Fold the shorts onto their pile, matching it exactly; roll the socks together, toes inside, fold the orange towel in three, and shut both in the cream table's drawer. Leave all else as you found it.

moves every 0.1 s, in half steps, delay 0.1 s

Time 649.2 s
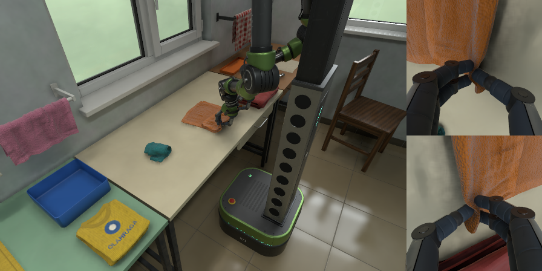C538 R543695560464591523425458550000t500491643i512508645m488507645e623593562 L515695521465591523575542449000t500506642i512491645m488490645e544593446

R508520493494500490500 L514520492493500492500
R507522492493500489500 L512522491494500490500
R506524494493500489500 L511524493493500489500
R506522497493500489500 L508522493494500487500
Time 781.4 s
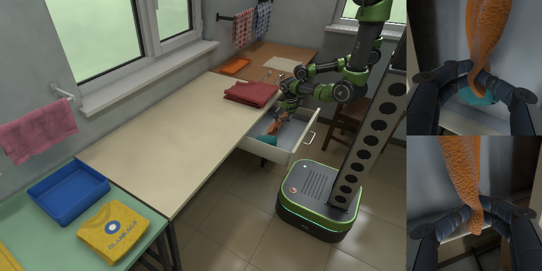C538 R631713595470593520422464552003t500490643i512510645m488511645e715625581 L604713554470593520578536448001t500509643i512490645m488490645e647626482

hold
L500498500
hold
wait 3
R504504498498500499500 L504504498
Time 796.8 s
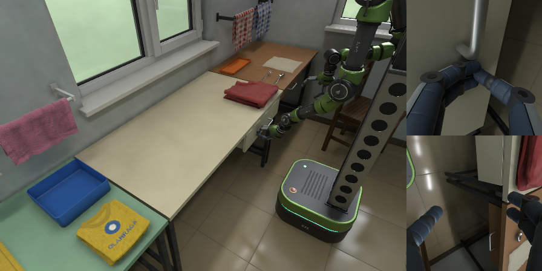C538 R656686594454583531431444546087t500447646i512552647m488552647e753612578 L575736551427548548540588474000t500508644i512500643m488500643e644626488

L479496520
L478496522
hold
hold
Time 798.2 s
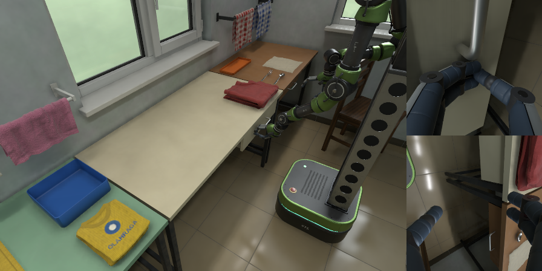C538 R656686594454583531431444546087t500447646i512552647m488552647e753612578 L572736553427548548540588474000t500508644i512500643m488500643e641626491

L487496515
Lt500501500
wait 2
L483496518
L479496520
L475496523
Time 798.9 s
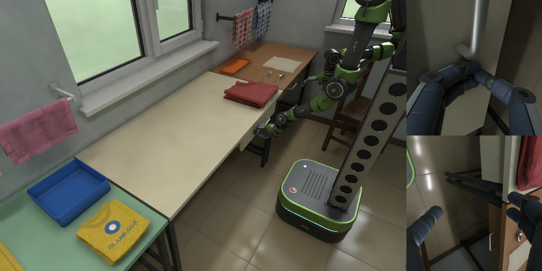C538 R656686594454583531431444546087t500447646i512552647m488552647e753612578 L571736554427548548540588474000t500508644i512500643m488500643e640626492

L475496523
hold
hold
hold
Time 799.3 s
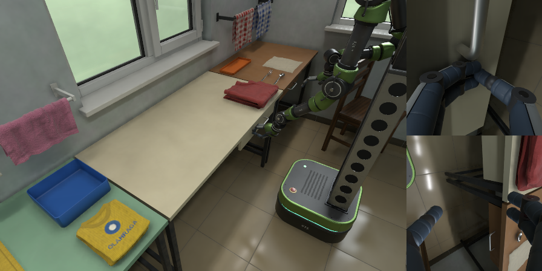C538 R656686594454583531431444546087t500447646i512552647m488552647e753612578 L569736555427548548540588474000t500509644i512500643m488500643e639626493

hold
L486496517
L483496518
L480496519
L479496520
hold
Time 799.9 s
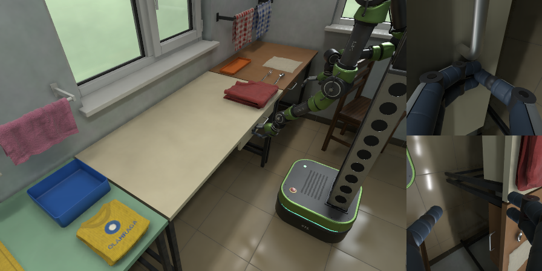C538 R656686594454583531431444546087t500447646i512552647m488552647e753612578 L568736555427548548540588474000t500509644i512500643m488500643e638626494

hold
hold
hold
L484496516
L482496520t500499500
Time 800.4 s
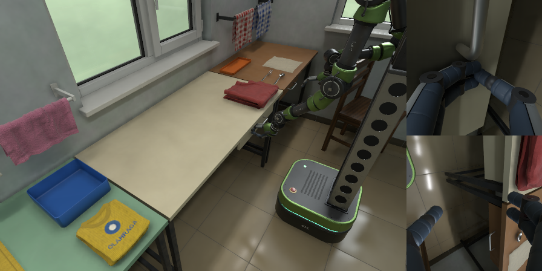C538 R656686594454583531431444546087t500447646i512552647m488552647e753612578 L568736556427548548540588474000t500509644i512500643m488500643e638626495

hold
L483496518i500493504
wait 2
L494496510
L505496503
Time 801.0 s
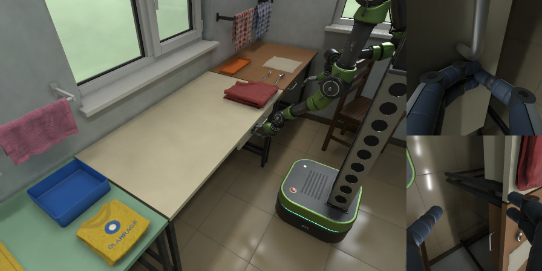C538 R656686594453583531431444546087t500447646i512552647m488552647e753612578 L567736556427548548540588474000t500508644i512501642m488501642e638626495

L521494491500502500500
L538492478
R501500498502500501500 L551490467499500497500m500497501
L555488465498500496500t500496498i500503499m500503499
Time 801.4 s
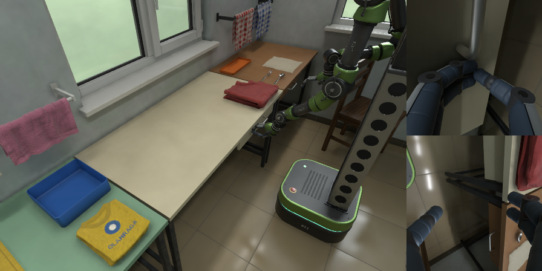C538 R656686594454583530431445546087t500447646i512552647m488552647e753612578 L570735555427548549540588473000t500508644i512495646m488495645e641626491

L549484466496500495500t500498499i500501499m500501499
L546482469497500494500t500505501i500495500m500495501
L541480473497500494500t500511502i500489501m500490501
L537478475495500493500t500510502
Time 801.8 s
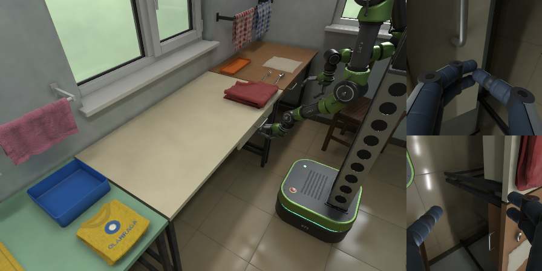C538 R656686594453583531431444546087t500447646i512552647m488552647e754611579 L580732548428551548542586471000t500507643i512494646m488495645e649626482

L534474478495500493500t500509502i500491501m500491501
L531472478495500493500i500494501m500494501
L530472480495500493500t500505500i500494500m500494500
L530472480495500493500t500504500m500495500
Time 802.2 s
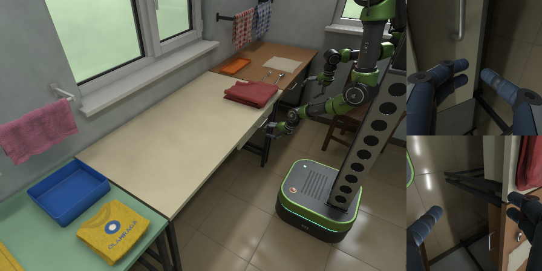C538 R656686594453583531431444546087t500447646i512552647m488552647e754611579 L586728544431556546547583469018t500518645i512483647m488484647e655624473

L529472482495500493500t500505500i500495500m500495500
L527470481495500493500m500496500
L526468483495500493500t500504500i500496500m500495500
L528466484495500493500t500503500i500496500
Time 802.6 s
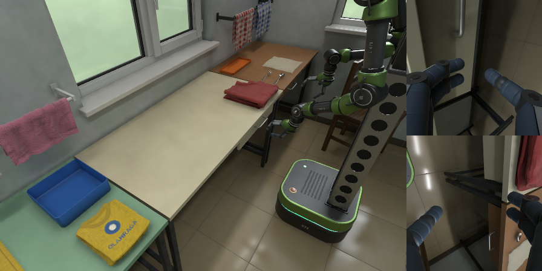C538 R656686594453583531431444546087t500447646i512552647m488552647e754611579 L592722540434561544551579466029t500524646i512478647m488478647e659621465

L527466485495500493500t500504500i500495500m500495500
L525466484495500493500
L524464486495500493500t500505500i500495500m500495500
L523462488495500493500
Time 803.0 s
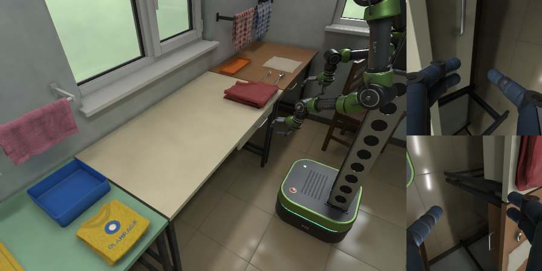C538 R656686594453583531431444546087t500447646i512552647m488552647e754611579 L597716537437566541555575463038t500528646i512473647m488473647e662619459

L523462488493500492500t500506500i500495500m500495500
L522464490496500491500t500503500
L520464489496500491500t500505500i500495500m500494500
L520464489495500493500m500496500
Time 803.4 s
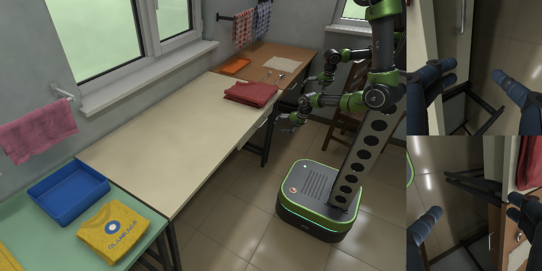C538 R656686594453583531431444546087t500447646i512552647m488552647e754611579 L601710535441570539558571461047t500533646i512469647m488469647e663617456

L519464490495500493500t500506500i500494500m500494500
L519466490495500493500t500503500i500497500m500497500
L518466492495500493500t500506500i500494500m500494500
L518466492495500493500t500504500i500496500m500496500
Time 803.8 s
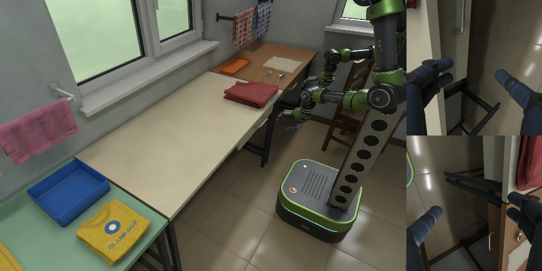C538 R656686594453583531431444546087t500447646i512552647m488552647e754611579 L605703533445575537562567459058t500538646i512463647m488463647e664615451

L518464492495500493500t500506500i500494500m500494500
L516464493496500495500t500503500
L516466493496500495500t500506500i500494500m500494500
L515466495497500494500t500504500m500496500
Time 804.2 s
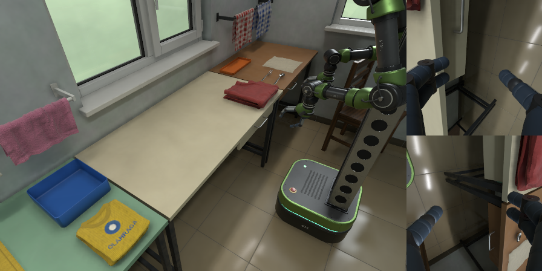C538 R656686594453583531431444546087t500447646i512552647m488552647e754611579 L608697532447578535565563457068t500543646i512458647m488458647e665613449

L515466495495500493500t500506500i500494500m500494500
L514466496495500493500m500496500
L514468496t500505500i500495500m500495500
L511472497496500495500t500504500i500496500m500496500
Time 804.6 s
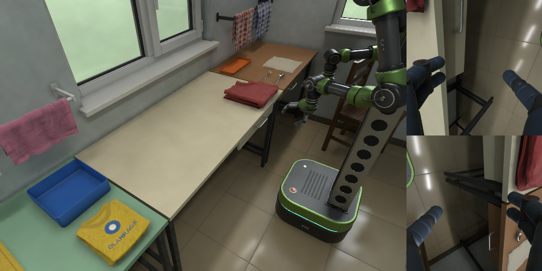C538 R656686594453583531431444546087t500447646i512552647m488552647e754611579 L611691530451581533567559455079t500549646i512452647m488452647e664612446

L508478498
L505484499498500496500t500502500
L504490500
hold
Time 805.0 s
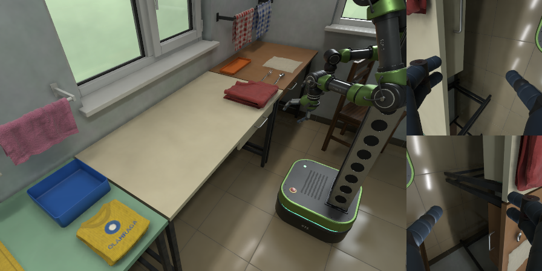C538 R656686594453583531431444546087t500447646i512552647m488552647e754611579 L613687530453583531569556454087t500553646i512449647m488449647e664612445

hold
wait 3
L498502499
hold
hold
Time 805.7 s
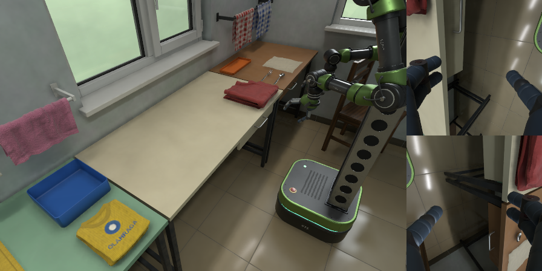C538 R656686594453583531431444546087t500447646i512552647m488552647e754611579 L613686530453583531569556454087t500553646i512449647m488449647e664612445

L499500502
hold
hold
hold
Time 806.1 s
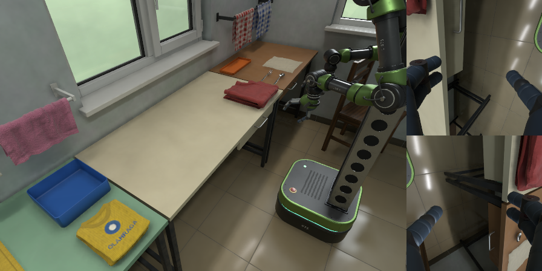C538 R656686594453583531431444546087t500447646i512552647m488552647e754611579 L613687530453583531569556454087t500553646i512449647m488449647e664612446

hold
hold
hold
hold
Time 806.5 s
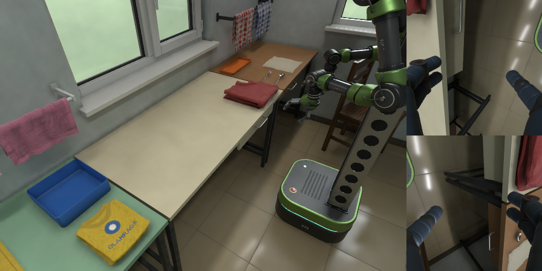C538 R656686594453583531431444546087t500447646i512552647m488552647e754611579 L613687530453583531569556454087t500553646i512449647m488449647e664612446

done
